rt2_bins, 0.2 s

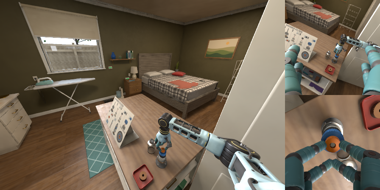R 471 -343 939, 0 1 -100, 23 97 1, 20, tips 18 -18 130, 19 19 131, -19 5 126, -19 -5 126. L 380 182 1380, 41 -87 -27, -83 -48 28, 112, tips 19 66 131, 19 -66 131, -19 -66 131, -19 66 131. Base. Camera 137 -40 1517, 82 -39 -42, -43 -90 0

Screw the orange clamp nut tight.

0 125 123 128 128 126 45 243 128 128 128 128 128 128 128 128 128 128 128 128 128 128 128 128 128 128 0 128 128 128 128 128 128 128 128 128 128 128 128 128 128 128
